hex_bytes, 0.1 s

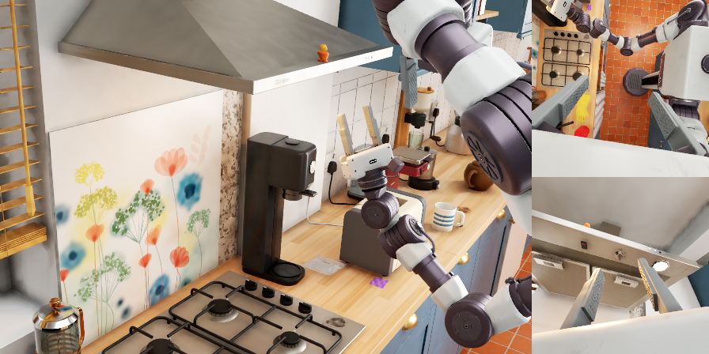R 210 331 1284, -33 -92 21, 88 -21 43, 56. L 272 210 859, 24 90 36, 73 7 -68, 104. Camera 1899, 2 36 93, 100 -5 0

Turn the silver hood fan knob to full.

86B84179D88A75780C135800800800800800800000
